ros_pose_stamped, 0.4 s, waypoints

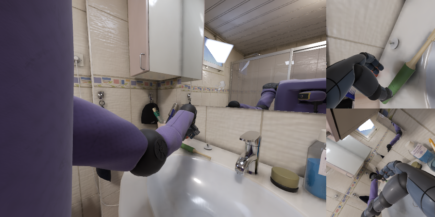R 451 -48 289, -33 93 16, 93 35 -14, 83, tips 17 -11 104, 26 92 107, 7 92 107. L 677 447 73, -2 50 -86, -100 -4 -1, 50, tips 17 -7 106, 26 -73 107, 7 -73 107. Head 52 6. Camera 209 72 297, 62 78 -11, 78 -62 0
right_pose: {position: {x: 0.4511, y: -0.0483, z: 0.2895}, orientation: {x: -0.411, y: -0.504, z: -0.394, w: 0.650}}
right_gripper: {position: 0.0826}
right_thumb: {thumb_x: 0.0167, thumb_y: -0.0108, thumb_z: 0.1042}
right_index: {index_x: 0.0263, index_y: 0.0917, index_z: 0.1066}
right_middle: {middle_x: 0.0072, middle_y: 0.0917, middle_z: 0.1066}
left_pose: {position: {x: 0.6768, y: 0.4470, z: 0.0729}, orientation: {x: -0.698, y: 0.668, z: 0.186, w: 0.182}}
left_gripper: {position: 0.0502}
left_thumb: {thumb_x: 0.0169, thumb_y: -0.0068, thumb_z: 0.1059}
left_index: {index_x: 0.0263, index_y: -0.0725, index_z: 0.1067}
left_middle: {middle_x: 0.0072, middle_y: -0.0725, middle_z: 0.1067}
head: {pan: 0.900, tilt: 0.106}

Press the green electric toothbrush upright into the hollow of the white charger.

right_pose: {position: {x: 0.4510, y: -0.0486, z: 0.2891}, orientation: {x: -0.410, y: -0.504, z: -0.395, w: 0.649}}
left_pose: {position: {x: 0.6707, y: 0.4747, z: 0.0289}, orientation: {x: -0.687, y: 0.678, z: 0.186, w: 0.184}}
left_gripper: {position: 0.0396}
left_thumb: {thumb_x: 0.0169, thumb_y: -0.0100, thumb_z: 0.1058}
left_index: {index_x: 0.0263, index_y: -0.0682, index_z: 0.1066}
left_middle: {middle_x: 0.0072, middle_y: -0.0692, middle_z: 0.1066}
head: {pan: 0.902, tilt: 0.106}
